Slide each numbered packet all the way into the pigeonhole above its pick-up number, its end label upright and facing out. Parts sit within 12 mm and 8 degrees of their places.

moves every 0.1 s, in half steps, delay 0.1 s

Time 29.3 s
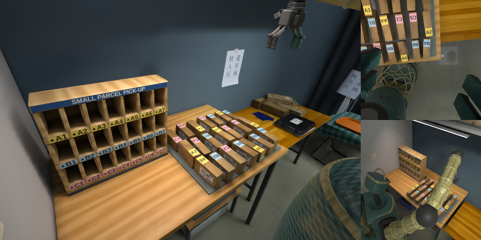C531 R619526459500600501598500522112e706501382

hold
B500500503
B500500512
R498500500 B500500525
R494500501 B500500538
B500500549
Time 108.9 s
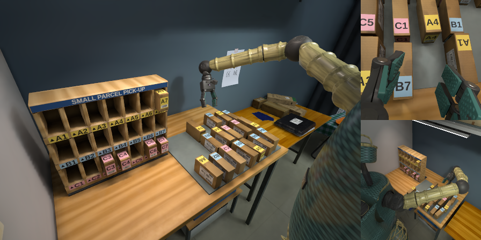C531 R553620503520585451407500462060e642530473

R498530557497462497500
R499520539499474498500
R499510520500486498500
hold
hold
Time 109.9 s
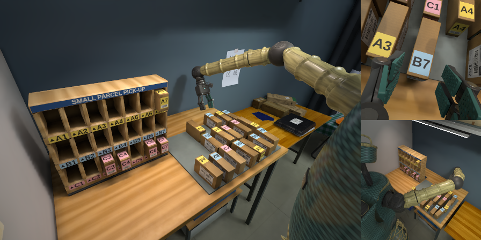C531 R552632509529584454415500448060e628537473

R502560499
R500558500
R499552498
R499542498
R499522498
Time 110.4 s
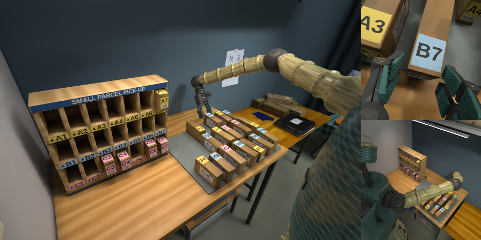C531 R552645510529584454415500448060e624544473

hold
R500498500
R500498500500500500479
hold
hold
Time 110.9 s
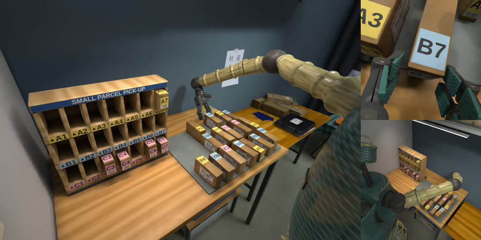C531 R552646510529584454415500448048e624545473

R500498498
hold
hold
hold
R499476498
R499450498
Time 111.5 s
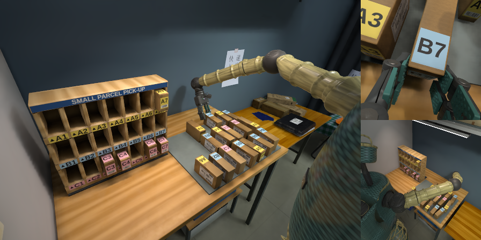C531 R553646510529584454415500448042e625544473

R500424498e523466499
R499410496500500500500e525464500
R498416491500506500500
R498430481502514500500
R498446458505530503500
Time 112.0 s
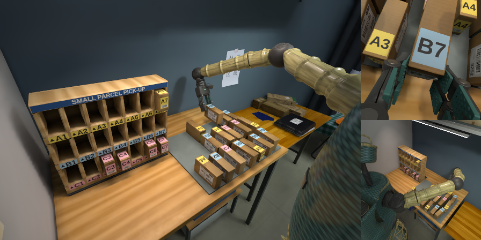C531 R552624508526585454412500452042e633534473

R498456434509544504500
R499464418511552505500
R498468413514556503500
R496472413514556501500e595482488
R495474412512558501500
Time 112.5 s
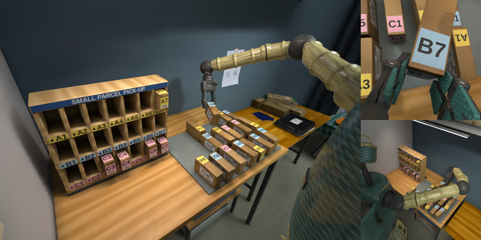C531 R552615487502591459400500497042e658525471

R496480415513556499500
R496482413513556497500
R495482412512556495500
R493484412510556494500e532480487
R492486414510556494500
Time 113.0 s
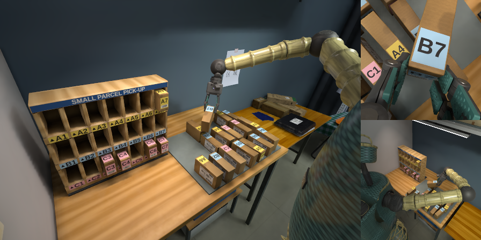C531 R550611464486596475413500549042e672519467

R492490414508556494500
R488494413506556493500
R484498412504556493500e467454492
R480502411501558494500e454454493
R476506412500558498500e444454493
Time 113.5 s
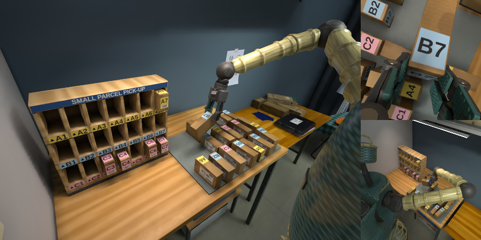C531 R547610443483598489445500583042e666507464

R471510415497556503500e441454490
R466510418496554509500e439458489
R465508424497550514500e439464489
R465504432496546516500e443470490
R464502436498544516500e447492499
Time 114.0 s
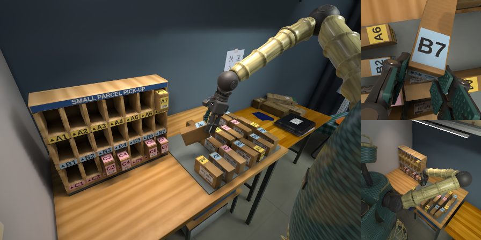C531 R538613420471596499496500600042e649495461

R464498438500542518500e445508505
R463496440502542519500e437506503
R459492441504544519500e420506499
R455490438504546517500
R452484435506550516500
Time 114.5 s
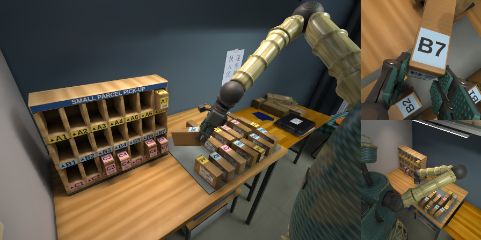C531 R529612405460590514533500595042e627496461

R448480434506552516500
R444474433507554514500
R444470435508554510500e352476431
R452472445507546506500e382478436
R464476460503536503500
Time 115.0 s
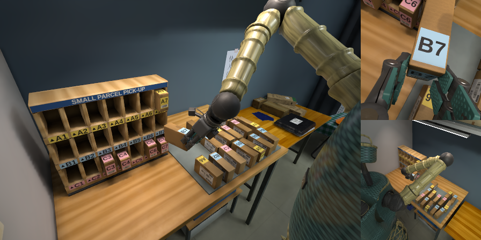C531 R513605386465584541576500565042e590491446

R480484479501520502500
R494492492
hold
R500500500500500502500
hold
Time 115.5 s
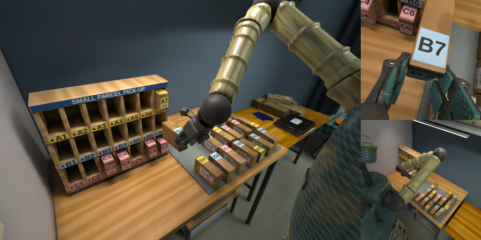C531 R511603383468584544581501558042e584489442

hold
R494498509506502501500
R482500522513502505500
R471502534513502505500
R466502545e506510510
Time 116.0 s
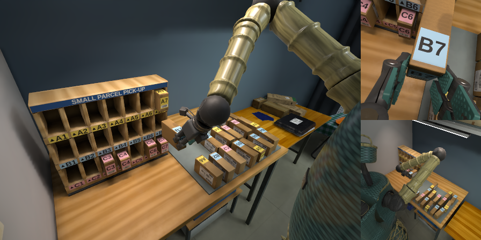C531 R507604387466580550582499557042e582489440

R465500551
R464498555
R462498555
R461498552e516512518
R463498553
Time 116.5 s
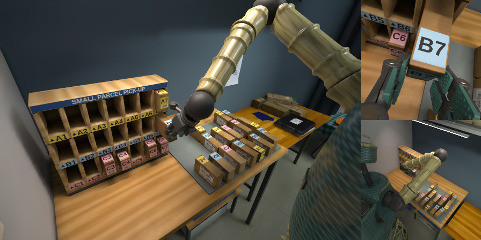C531 R498604401467580550582499557042e587492445

R464502553
R465504549
R470504540
R481502526e504512509
R493500511e504510509
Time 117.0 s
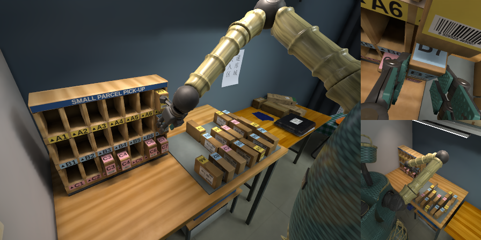C531 R489605414467580550582499557042e589494447

R500500502e501502502
hold
R498498500500500500510
R500498500500500500506
hold
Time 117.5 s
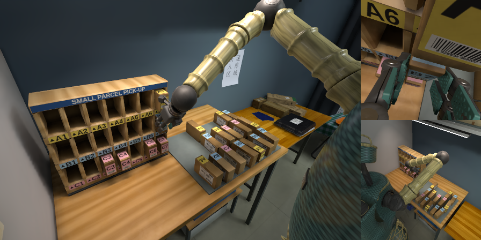C531 R489605414466580550582499557052e589495448

R509500488
R520500468
R533500448
R542498438e488490489
R545500451498492500500
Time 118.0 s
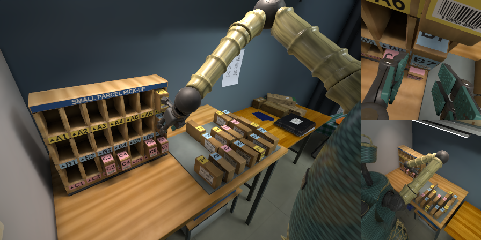C531 R494605407466579550582499557048e587493446

R542506479497478497500
R545510509493462494500
R551510529492450492509
R555510538492442492500e638518558
R554512542492440490500e640520550
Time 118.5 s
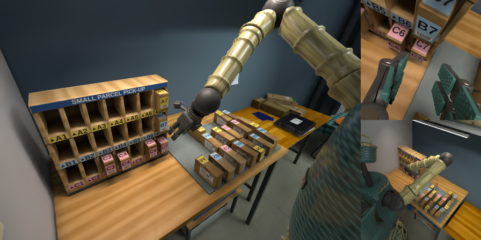C531 R508607407455584531556499583057e610494456

R549512543495442488500
R547510542495444488500
R544510539497446489500e590480501
R541508537498450491500e549446475
R537508536498454489500e519420455
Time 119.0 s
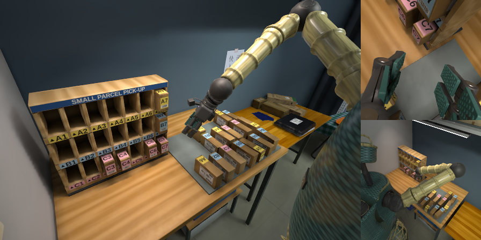C531 R520610417454588506512500599057e636490459

R533506533500460490500e514442466
R529506532502462492500
R531508534502462492500
R536510538502460492500
R537510536502456492500
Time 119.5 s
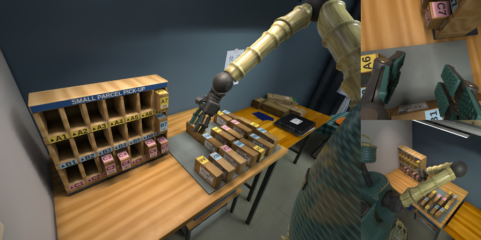C531 R530612428462592489471500596057e647490458

R539510536504452491500e564574534
R543510543506446491500
R547512551506442491500
R549512553506440493500
R549514551508440494500
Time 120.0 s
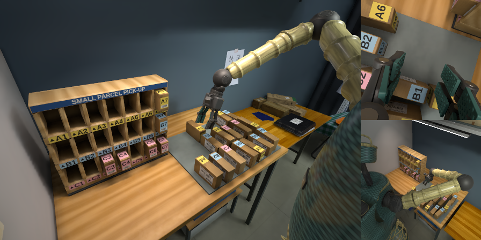C531 R541615439476595479432500574057e662507465

R547512551507438496500e527536509
R545512552507438496500e523534508
R547516553507440498500
R547516553505440497500
R546514554502438499500
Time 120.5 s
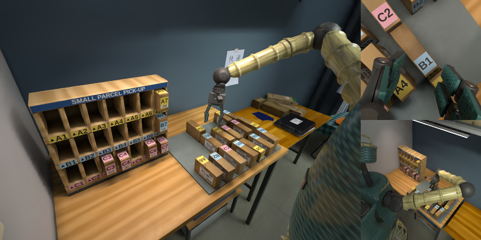C531 R554619453492597475404499526057e669516467

R545514552500438500500
R547514553500438500500e516524504
R547514553500440498500e509522504
R547514553500442498500
R544512548502444500500
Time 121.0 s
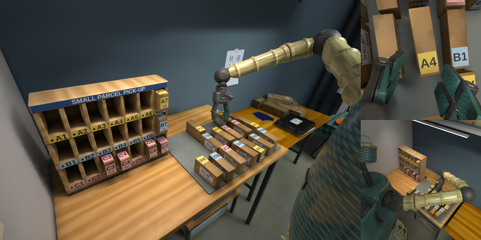C531 R568623469509596475406499465057e673522467

R536508540502454500500
R526506527502468499500
R513504513502484499500
R501500502
hold
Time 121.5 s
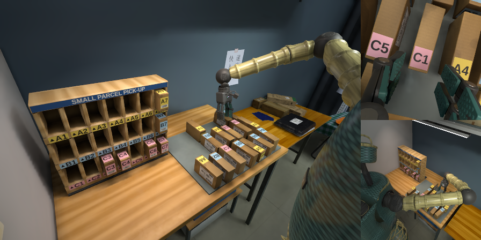C531 R574625476515597479418500443057e675523467

hold
R500516500
R500536502
R498554501
R498560500e479520509
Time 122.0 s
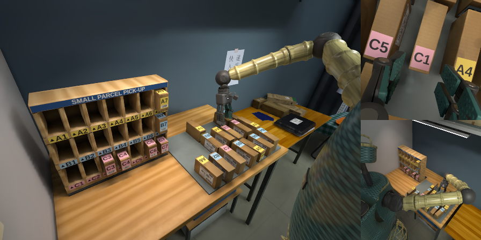C531 R574632476515597479418500443057e672524468

R500564498e481526510
R500562498
R500556498
R499544498
R500524498
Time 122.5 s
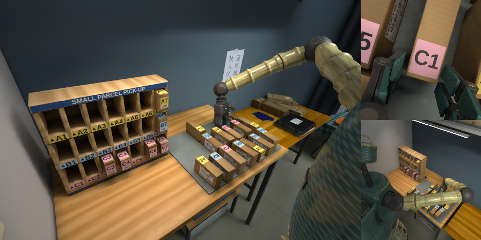C531 R574647476515597479418500443057e666529471

R500506498
R500500498
R500498498500500500482
hold
hold
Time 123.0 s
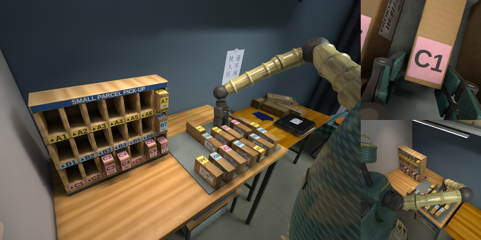C531 R574649476515597479418500443044e666529471

hold
R498500500
R498500500500500500496
hold
hold
R500476498
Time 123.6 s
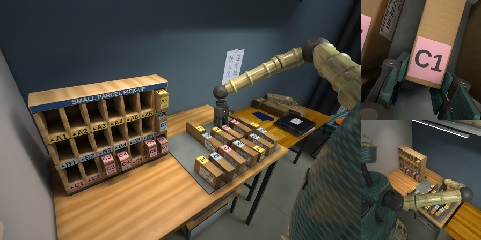C531 R574649476515597479418500443042e666529471

R500452498
R499424498e529482491
R499410498500502500500e531484489
R496410491500506500500
R491418477502512500500
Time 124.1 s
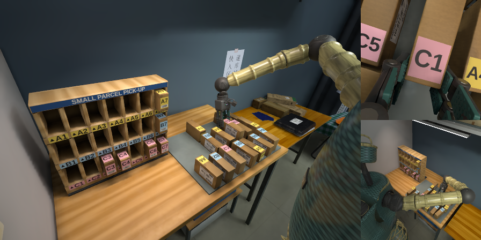C531 R574630476513597479417500445042e674524468

R481428452508526502500
R472436427511538505500e526480488
R468446412513544505500e517480490
R465454407513546505500e498470491
R460464404514548503500e477458494
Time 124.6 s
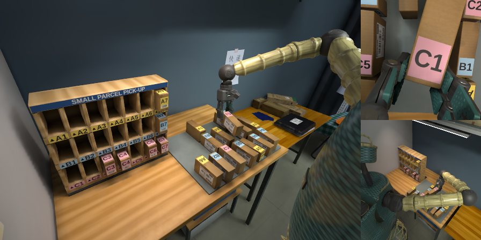C531 R568615459504599486404500472042e679517465

R455474405516550502500e456446495
R454482402516550500500e427436495
R452490402516550500500e403428491
R449500403515552497500e382426488
R446508407513552497500e363432481
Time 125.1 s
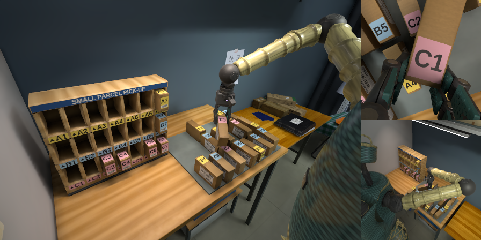C531 R556610434500600502402500519042e657499463

R442514408509552496500e353442477
R439518411507552498500e352456472
R439522413502550499500e359472470
R438526415498550500500e368484468
R434528416495550503500e380496469
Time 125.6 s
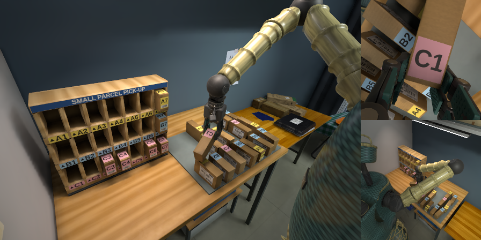C531 R540614409506600508422500562042e618488454

R431528418494550507500e394506470
R429528419491550510500e406510473
R426528422490550516500e418512474
R424530422489550522500e423510471
R424528424490548524500e426506466
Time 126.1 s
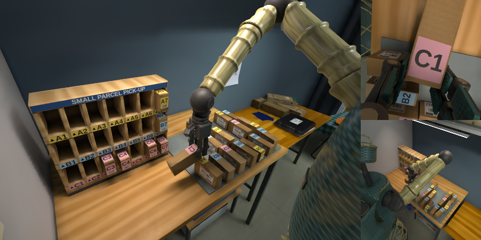C531 R522622388499600500459499591042e592489446

R423524428491546527500e427500460
R425522435493544529500e428502456
R425522437497542530500e431534477
R423522436499542529500e431560489
R416522439499544529500e421562477
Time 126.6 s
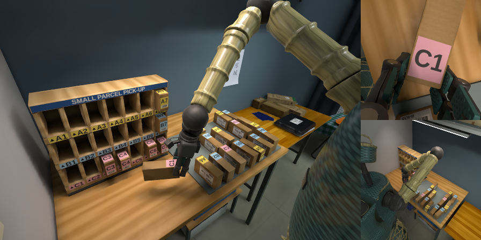C531 R500629367473596502504499600042e572495437

R410520437502544527500e411556458
R409516435505542522500e405552442
R408516437506542518500e404548429
R405514442505540514500e410544423
R405512444503538511500e417540418
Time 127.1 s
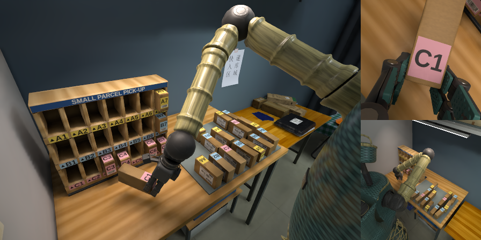C531 R479634352461590517540500592042e548508421

R406510444503536505500e425540418
R405508444500534500500e433542420
R404506446497532497500e440546426
R401504449493532494500e447550432
R405504450490530491500e453558439
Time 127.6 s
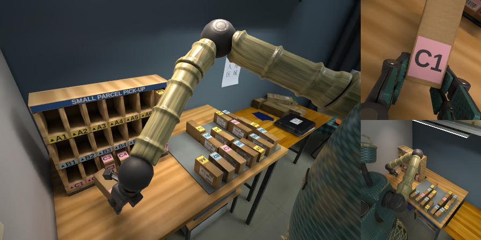C531 R453636338469591529567500574042e530519400

R407502453486528488500e458566445
R419500460484522488500
R439500471486516490500
R465498483491508496500
R487498495
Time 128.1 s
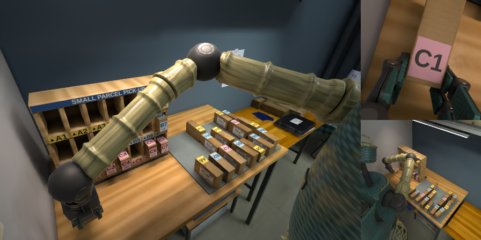C531 R433637327485596522582499558042e522533389

R498498500500500502500
hold
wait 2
R500498500
hold
R500500500
